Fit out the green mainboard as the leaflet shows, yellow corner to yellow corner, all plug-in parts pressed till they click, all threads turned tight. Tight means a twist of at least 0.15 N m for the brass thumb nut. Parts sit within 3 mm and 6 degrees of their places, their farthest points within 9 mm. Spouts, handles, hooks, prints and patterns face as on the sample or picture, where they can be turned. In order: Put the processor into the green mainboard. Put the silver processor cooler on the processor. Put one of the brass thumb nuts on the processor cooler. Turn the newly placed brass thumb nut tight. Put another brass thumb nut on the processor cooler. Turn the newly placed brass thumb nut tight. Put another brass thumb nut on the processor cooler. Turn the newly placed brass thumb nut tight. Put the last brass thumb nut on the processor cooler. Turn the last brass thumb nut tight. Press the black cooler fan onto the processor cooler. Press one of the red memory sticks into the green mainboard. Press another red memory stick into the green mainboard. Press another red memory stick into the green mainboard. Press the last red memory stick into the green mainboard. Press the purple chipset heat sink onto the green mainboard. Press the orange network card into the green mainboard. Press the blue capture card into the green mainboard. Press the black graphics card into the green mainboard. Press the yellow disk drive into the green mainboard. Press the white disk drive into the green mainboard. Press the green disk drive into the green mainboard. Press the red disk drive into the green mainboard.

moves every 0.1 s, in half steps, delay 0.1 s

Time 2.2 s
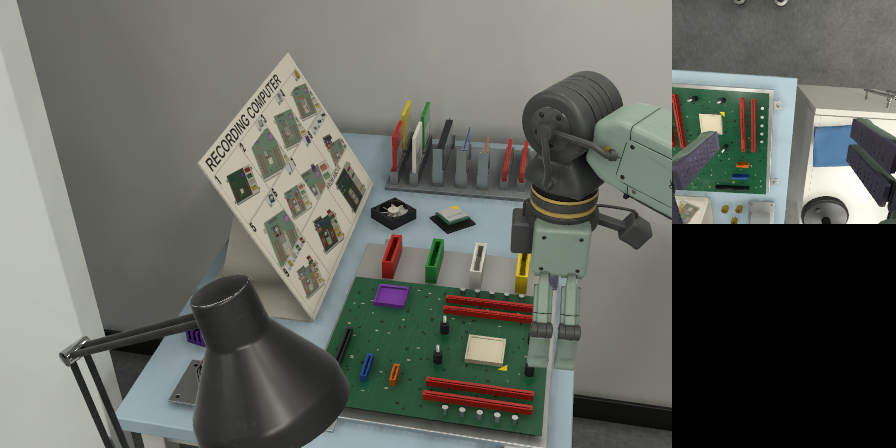C533 R550646422500600500480500402120e618602364

hold
B502498500
B506494499
B513488498
B520481497
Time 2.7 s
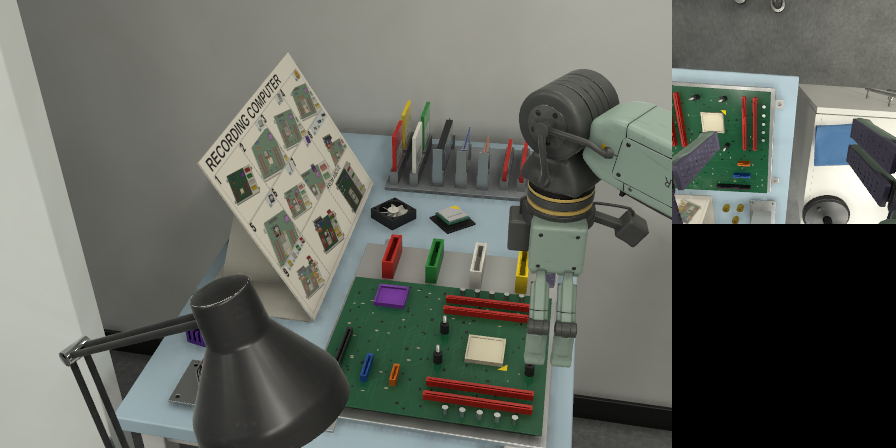C533 R549646424500600500480500402120e617602365

B526475496
B531471495
B536466495
B539463495
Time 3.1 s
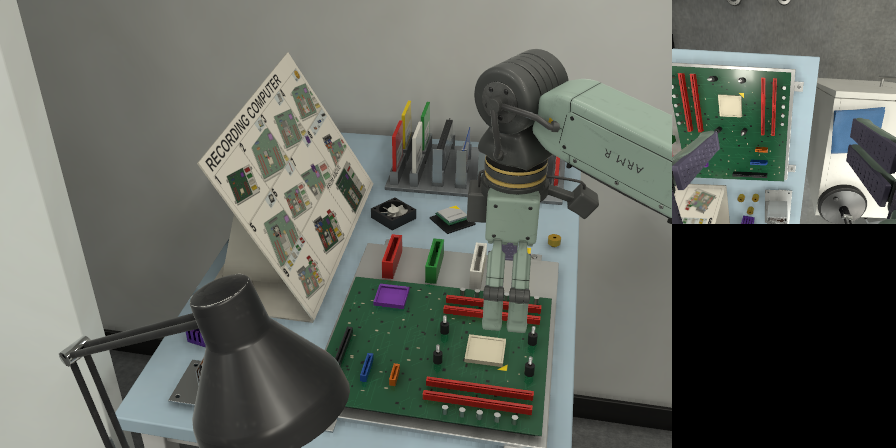C533 R540646439500600500479500402120e608602378

B541460494
B543458493
B544458493
B545458494
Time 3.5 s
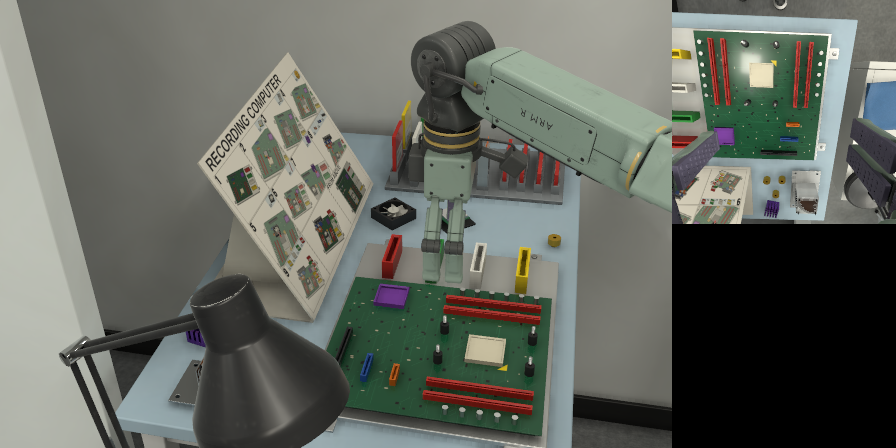C533 R526646463500600500477500403120e593602399

B543460494
B540461494
B536465494
B532470495
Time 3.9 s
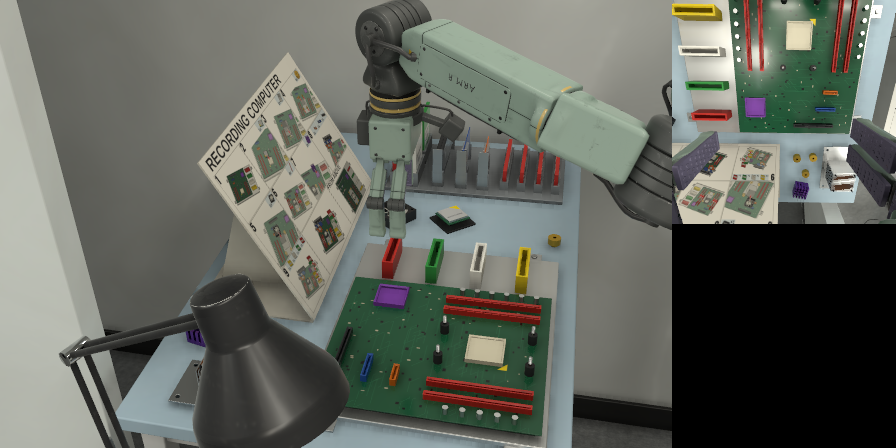C533 R512646487501600500475500403120e578602423

B527475496
B521480497
B515485498
B508492499
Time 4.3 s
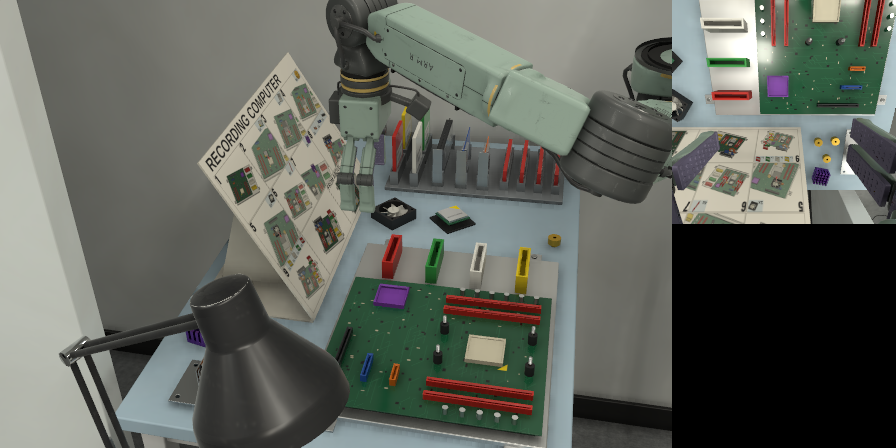C533 R504646502501600500474500403120e568602438

hold
hold
hold
hold
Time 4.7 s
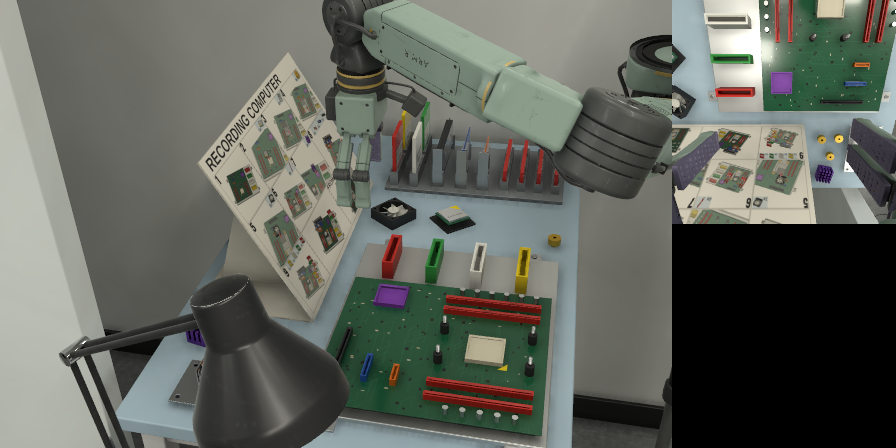C533 R504646503500600500474500403120e567602441

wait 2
E501500
E514508
E541524
E575544
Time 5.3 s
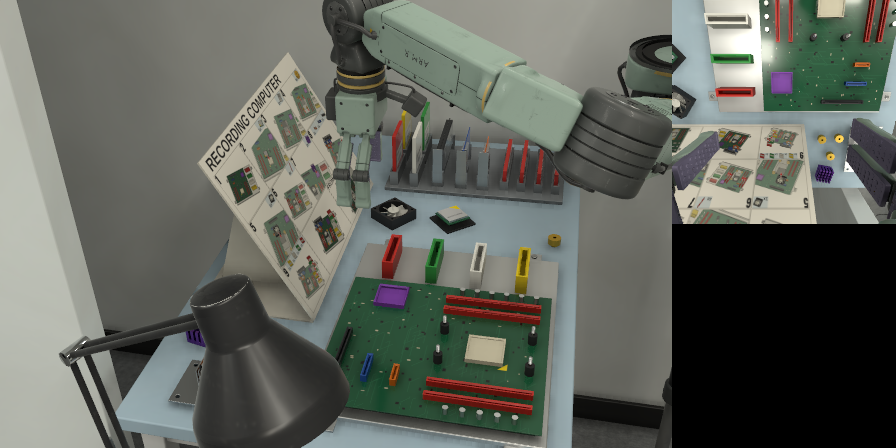C533 R504646503500600500474500403120e567602441

E601559
E610564
E599558
E569540
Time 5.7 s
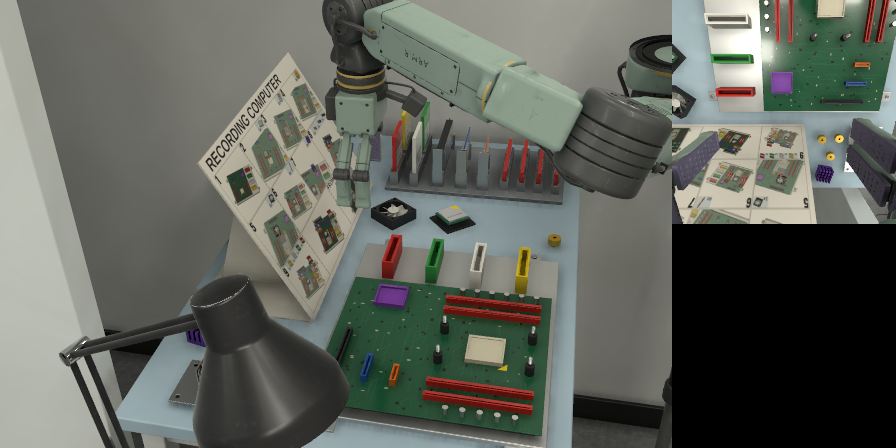C533 R504646503500600500474500403120e567602441

hold
hold
hold
hold
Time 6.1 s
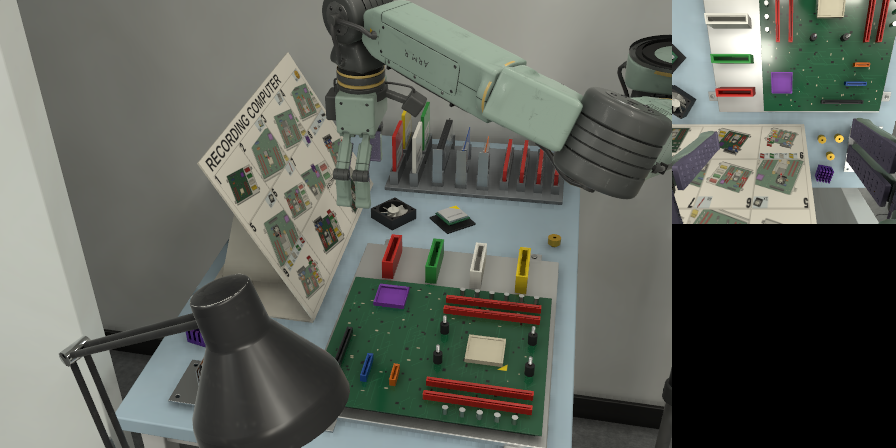C533 R504646503500600500474500403120e567602441

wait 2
R506504511500504500500
R515512522500510500460
R526526541500518500460
R537538559500524500460
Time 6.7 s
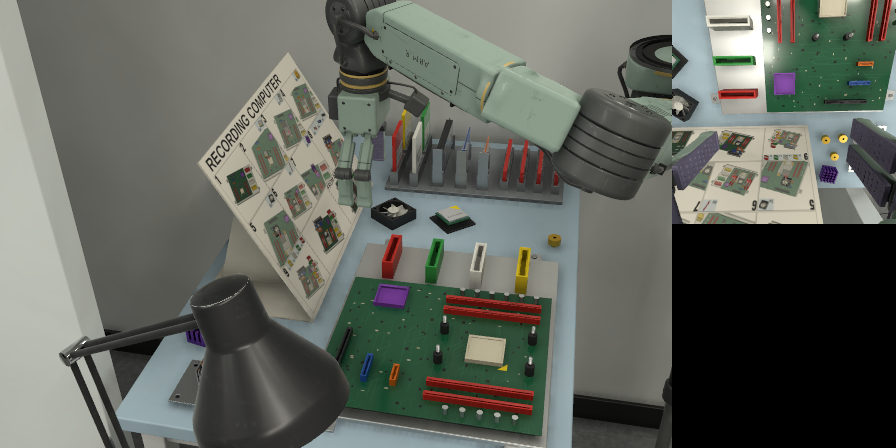C533 R505647505500600500471500404120e566602441

R546548572500530500460
R549554580500534500460
R552556581500536500460
R551556579502536499462e459516526
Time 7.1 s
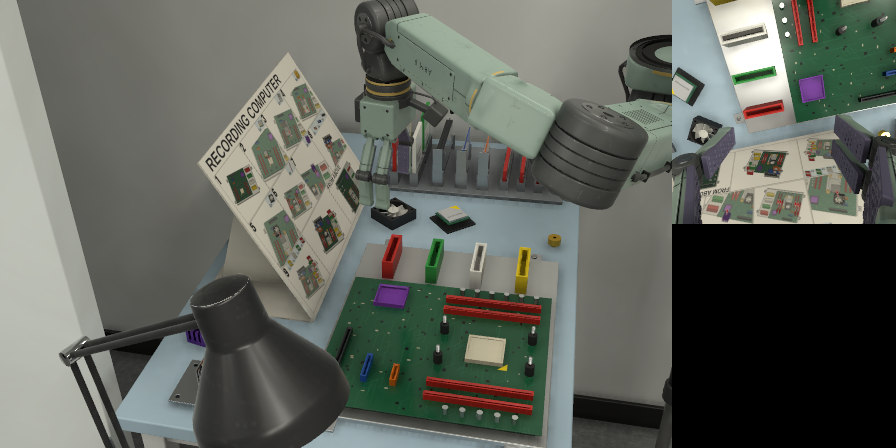C533 R514657520500600499451500413092e560606443

R552560581502536499500
R550558582502534499500
R553560583502534499500
R552558581500534500500
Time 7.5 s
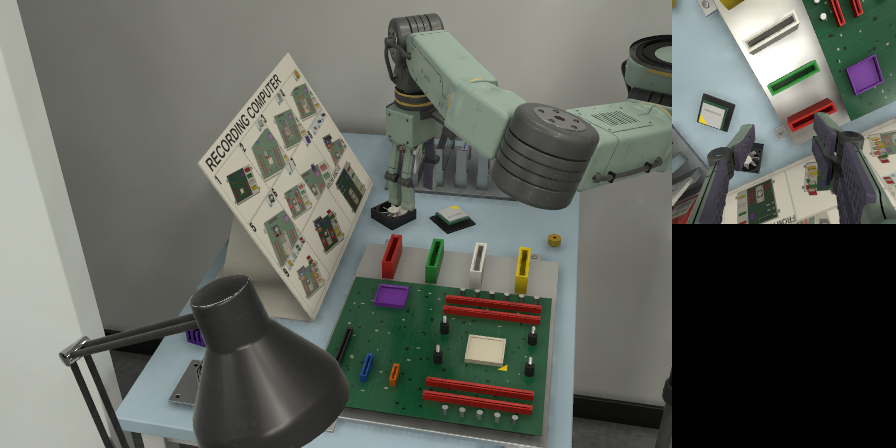C533 R525670537500600500430500429055e550610450

R552560581500534500500
R551560579502534499500
R544552567502530499500
R535544553503524501500
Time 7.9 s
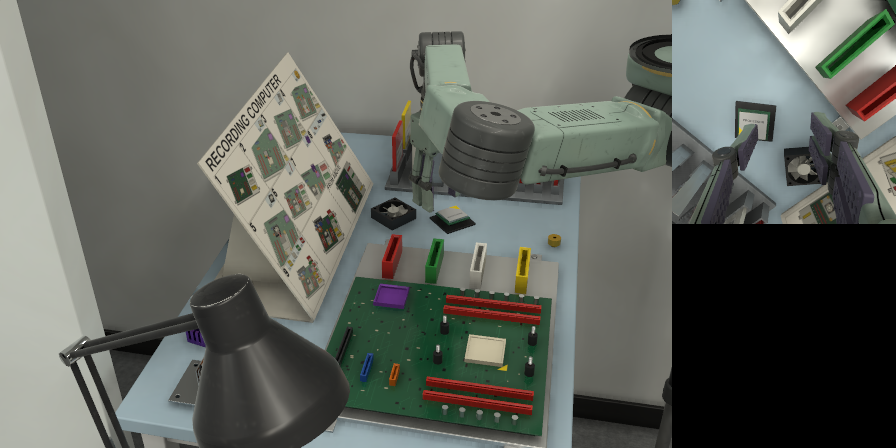C533 R537683554500600499414500449054e537615465

R522532535503514501500
R511522517502506499500
R502512506
R501504502500502500500
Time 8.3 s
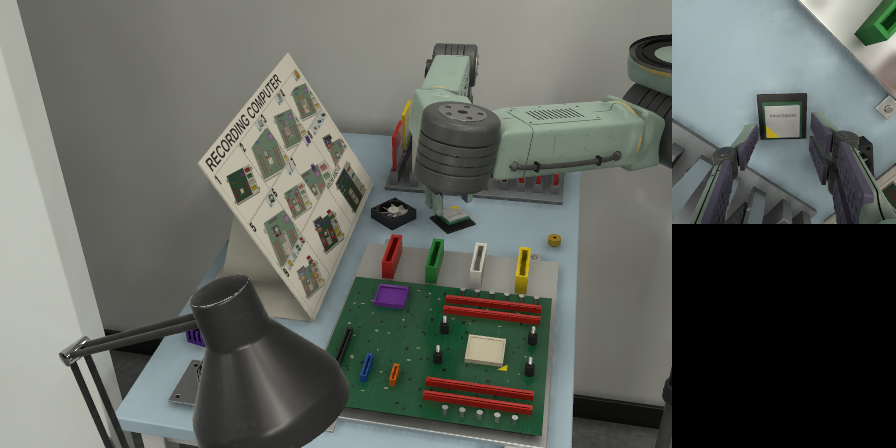C533 R542690562500600500409500459054e531618473

hold
hold
R502506495500496500500
R503512490500494500500
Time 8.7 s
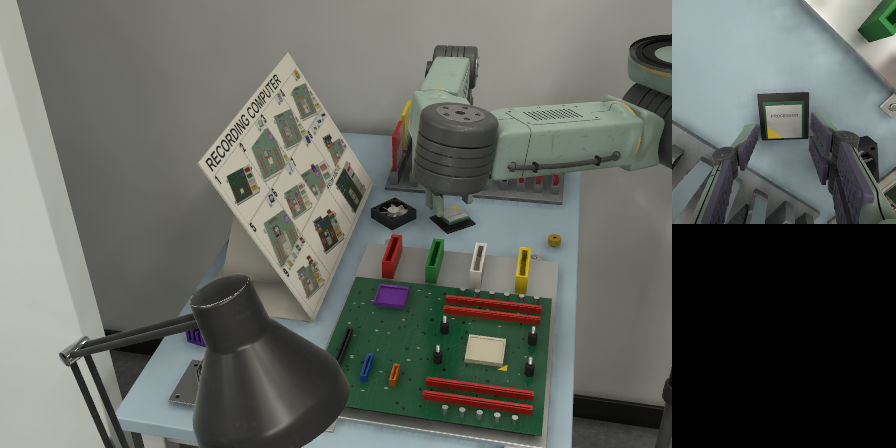C533 R542691563500600500408500460054e531619474

R503516492500494500500
R500514496500496500500
R501508497
hold
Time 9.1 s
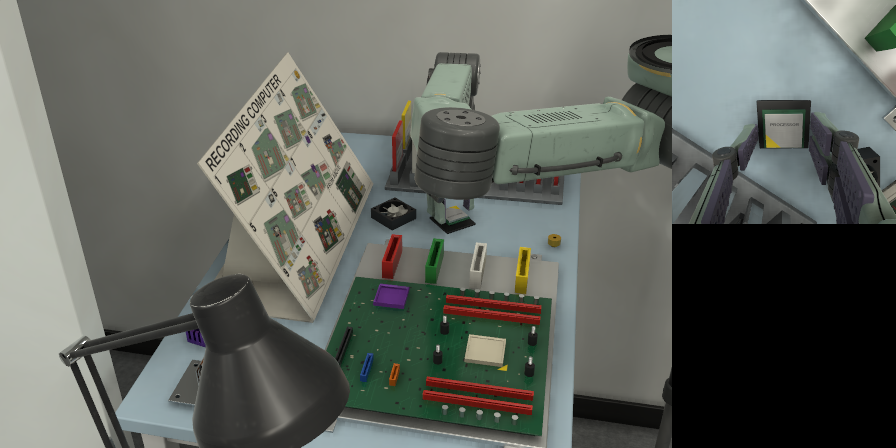C533 R542694561500600500410500457054e531620472

hold
R500500500500500500480
hold
hold
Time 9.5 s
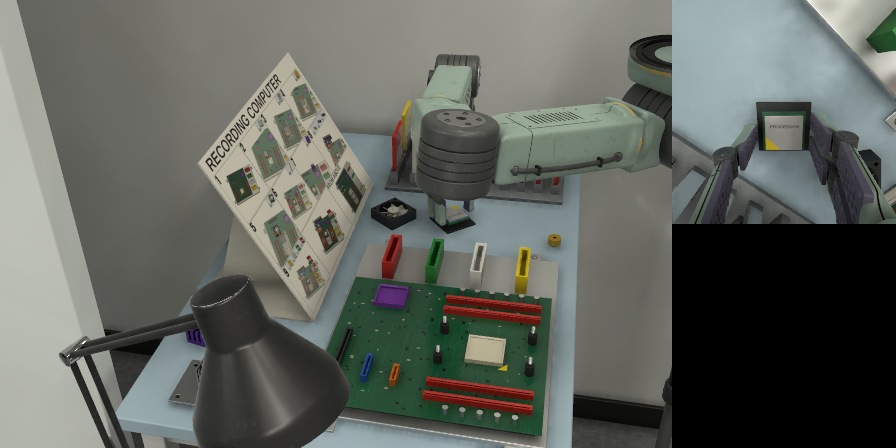C533 R543694561500600500410500457052e531620472

hold
hold
hold
hold
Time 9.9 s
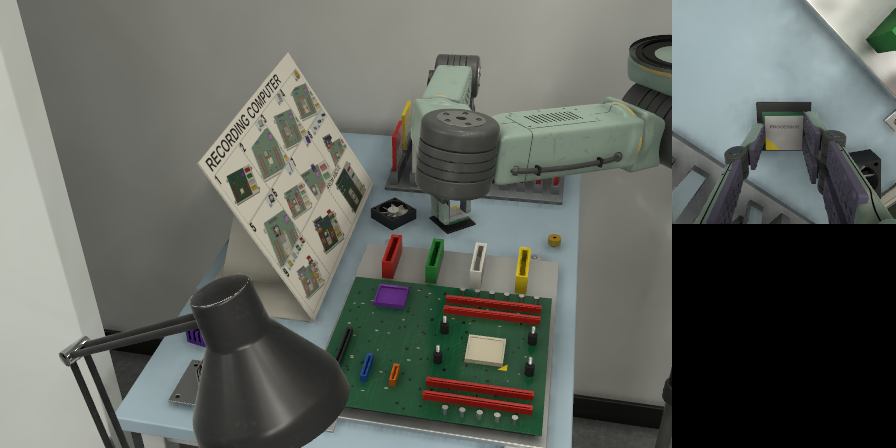C533 R543694561500600500410500457038e531620472

hold
R500488500
R500472500500498500500
R499448492500490500500
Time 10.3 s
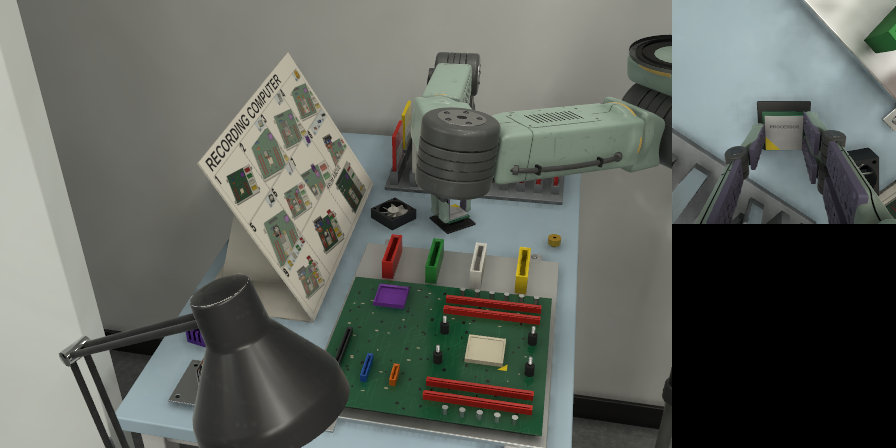C533 R543692561500600500410500457038e531619472

R499428481500476500500
R500422461500452500500
R500428444500432500500
R499448434499420498500
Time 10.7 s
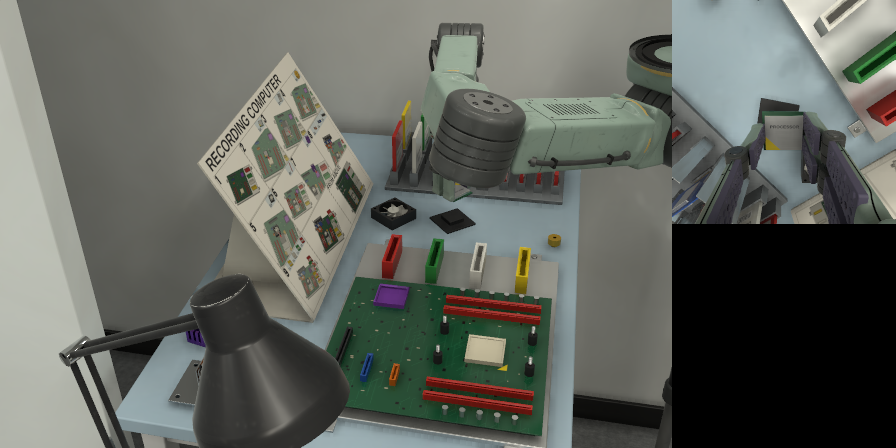C533 R543678555499600500424500435038e536612467

R500466432499414498500e567462434
R500480432499414498500e572464436
R500488432500416500500e572480441
R499492430500414500500e564512437
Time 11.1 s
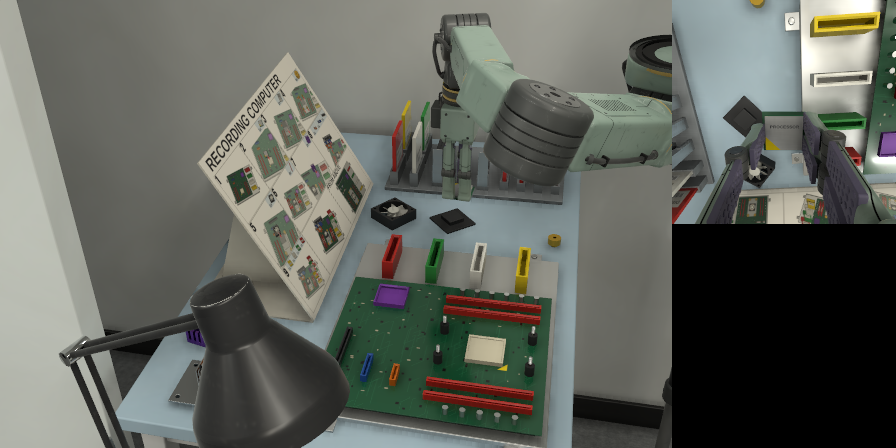C533 R543671541500600500476500403038e550604453

R501498429500414500500e564516444
R500502432499414498500e572496452
R500504432499414498500
R501506434500416500500
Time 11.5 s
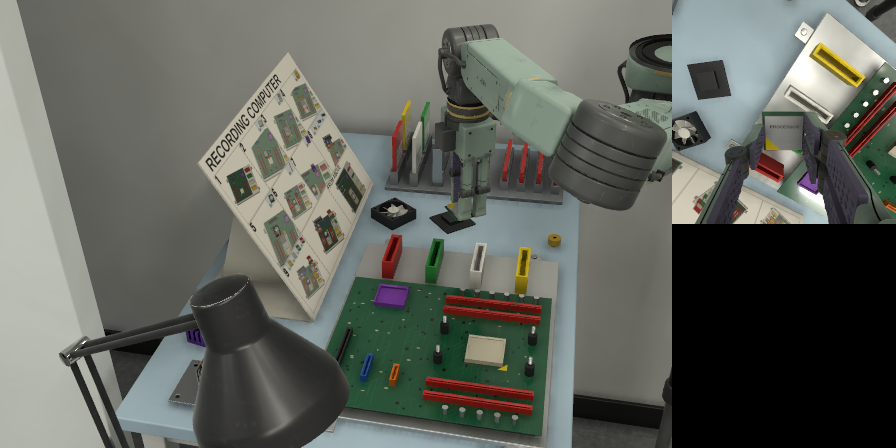C533 R543670526500600500539500408038e566605440

R501510434500416500500
R501512434500416500500e570520465
R500512432498414501500e567524468
R498514432498414501500e571502480
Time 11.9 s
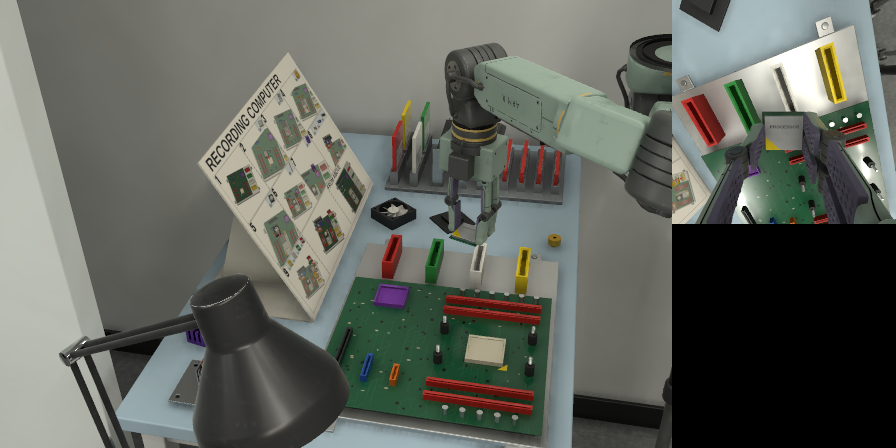C533 R543673512500600501586501449038e583605432

R500514432499416498500
R500516432500414500500
R501518434500416500500
R500522432500414500500
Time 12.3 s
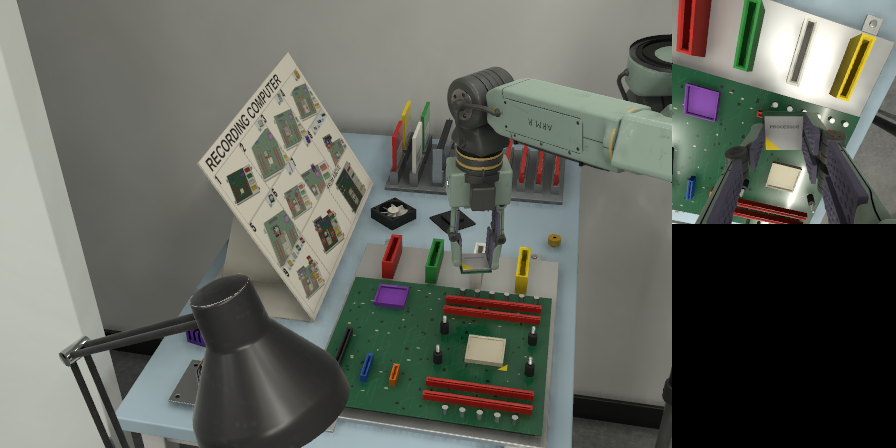C533 R543676497500600500599500510038e599605428

R500522432500414500500e558524489
R500522432498416501500e551530489
R501522434498416501500e548512497
R499524436498418501500
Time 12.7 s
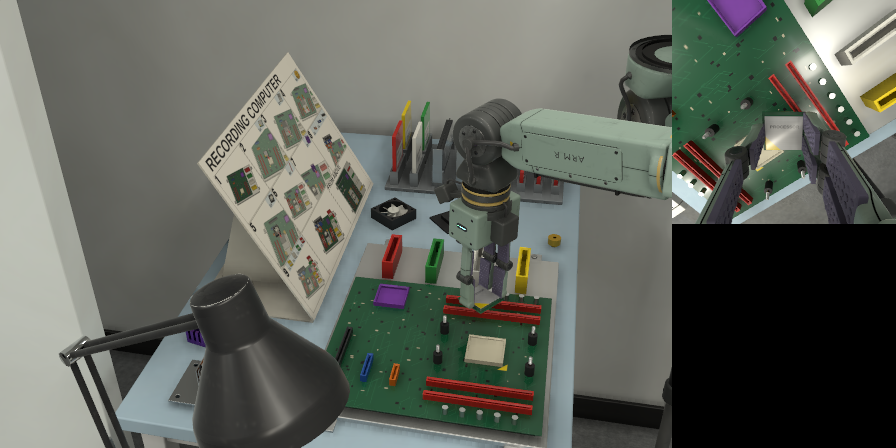C533 R543681482500600500574500568038e612608426

R499524441500424500500
R501522451500440500500
R500518466500458500500
R500518483498478501500
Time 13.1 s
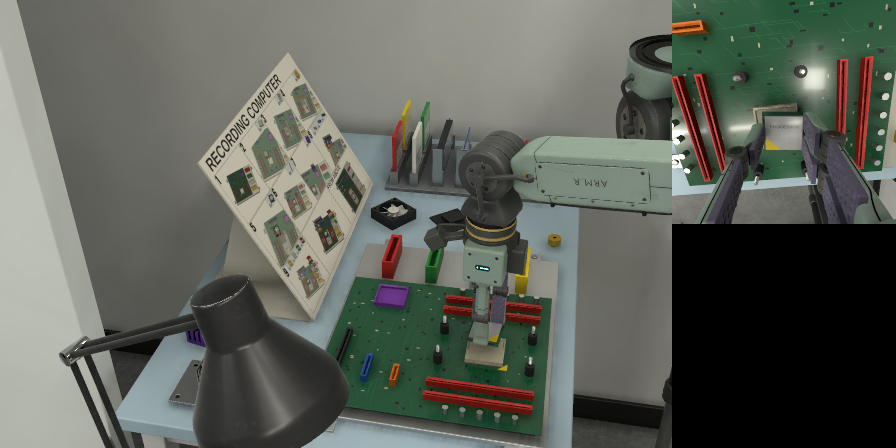C533 R543686470500600500532500595038e620608427

R500520496
R500512500500500500500
hold
hold
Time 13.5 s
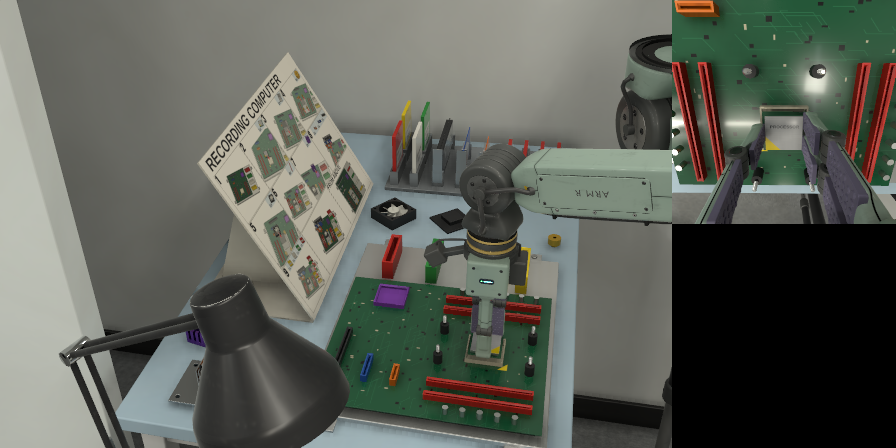C533 R543689469500600500526500597038e620609427

R501500502
hold
R500506500
R500512500
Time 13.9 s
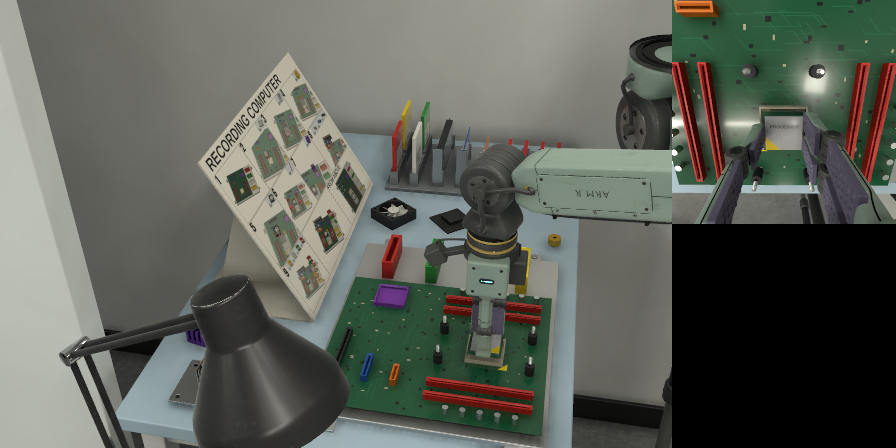C533 R543689469500600500526500597038e620609427

R500512500
R500510500
hold
hold
R500506500500500500510
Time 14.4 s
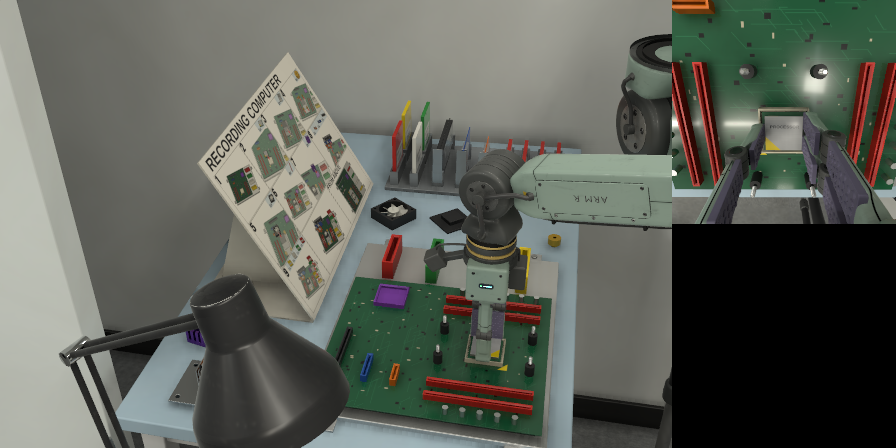C533 R543691469500600500526500597038e620610426

R500506500500500500509
hold
hold
hold
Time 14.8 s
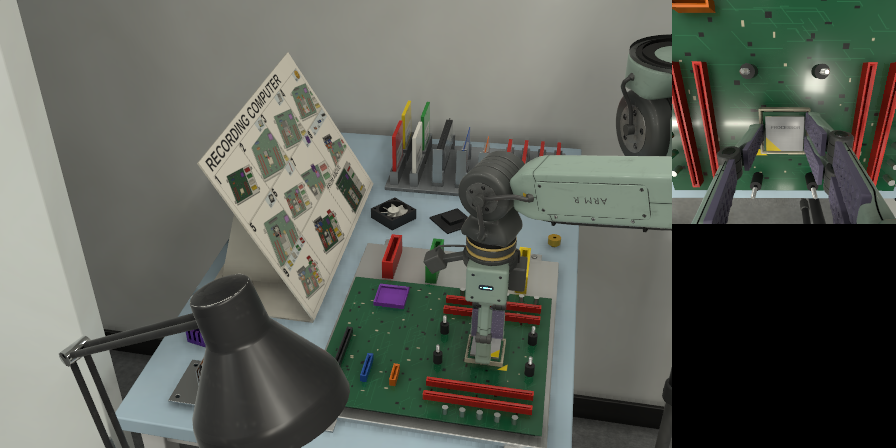C533 R543691469500600500526500597046e620610426

R501490502
R501476502
R500458500
R498452501
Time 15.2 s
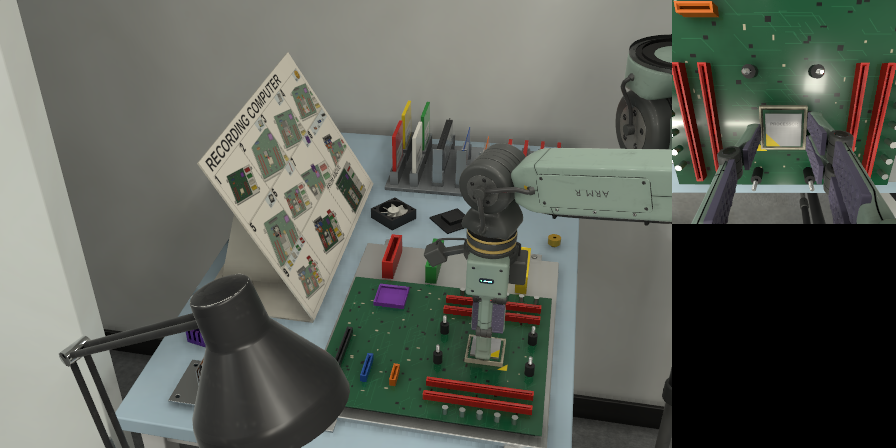C533 R543689469500600500526500597047e620609427

R489462498500494500500
R475480497500486500529
R451490495500476500500
R427492493500464500500e429512493
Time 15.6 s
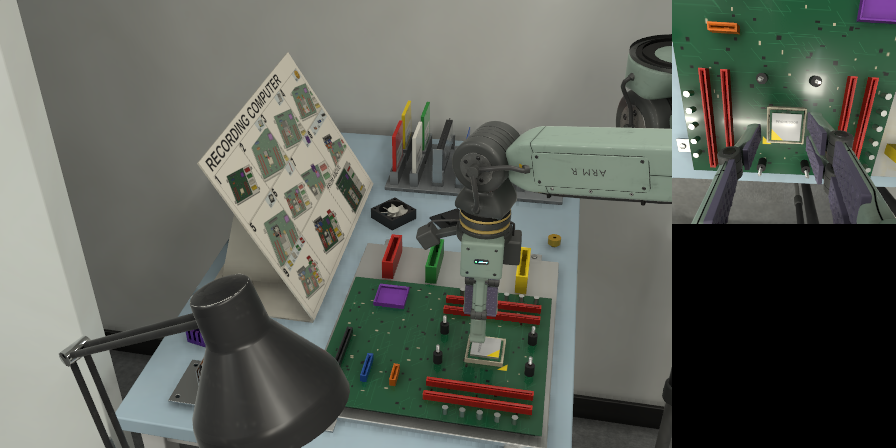C533 R539681469500600500519500598049e619605428

R405492491500452500500e411526491
R396494490500448500500e404518500
R391494490500446500500
R391494490498444501500
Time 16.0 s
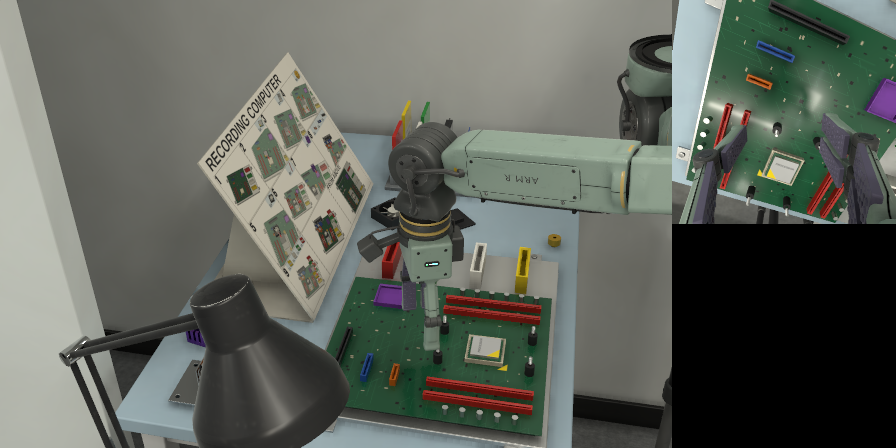C533 R521680467501600500489500599075e602608427

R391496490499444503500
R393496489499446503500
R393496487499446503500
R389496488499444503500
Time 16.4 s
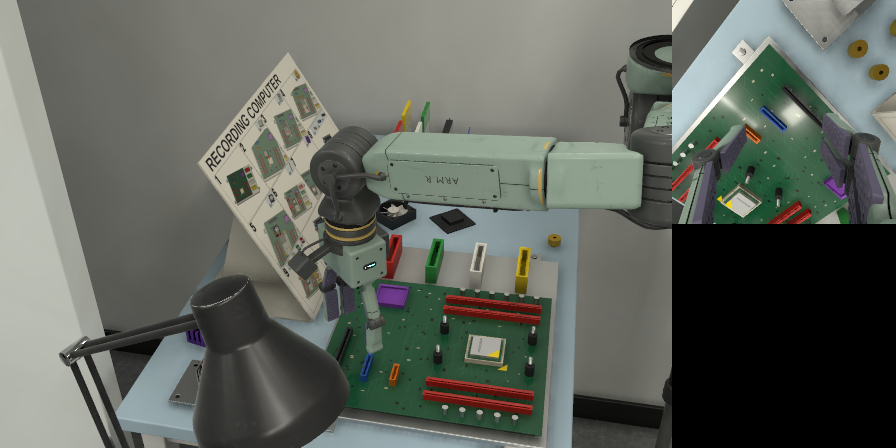C533 R495678465501600500445500584076e582607432

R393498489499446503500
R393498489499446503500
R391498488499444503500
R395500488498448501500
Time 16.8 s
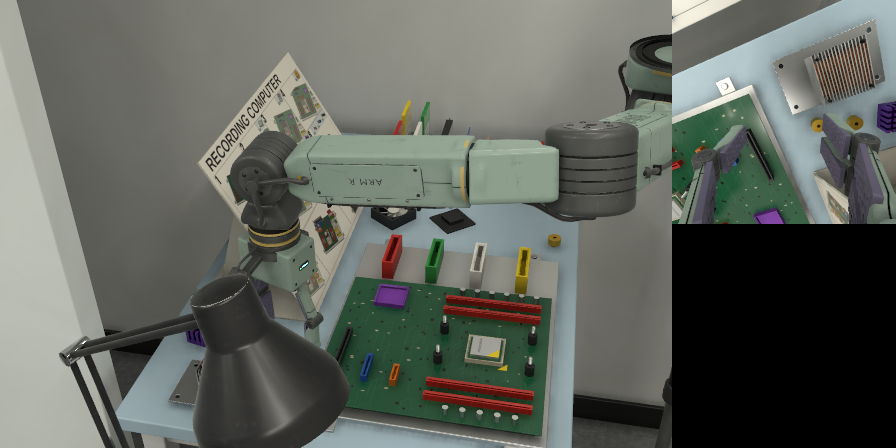C533 R472678462501600500417500555076e562609441

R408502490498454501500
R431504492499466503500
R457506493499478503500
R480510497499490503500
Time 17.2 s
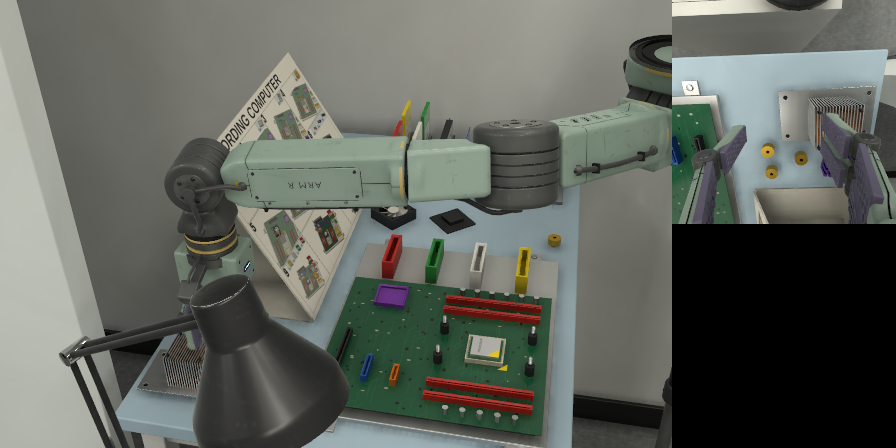C533 R454678461501600500404501528076e545614454

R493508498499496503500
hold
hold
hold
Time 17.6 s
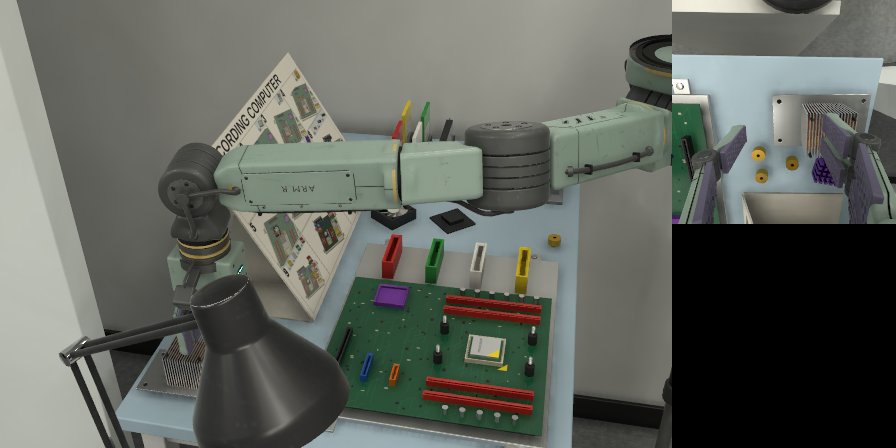C533 R453679460500600500403500525076e543615456

hold
R499496498
R499492498
R500488500
R501490502
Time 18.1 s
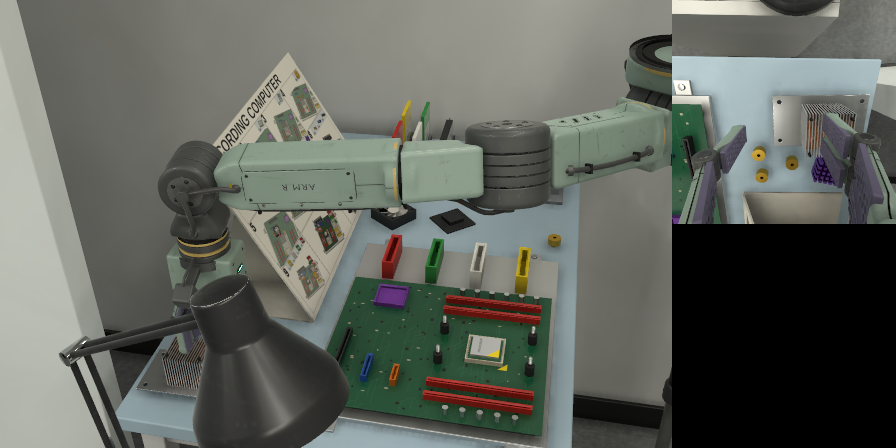C533 R453678460500600500403500525076e543615456

R500494500
R500498500
hold
hold
B503500500
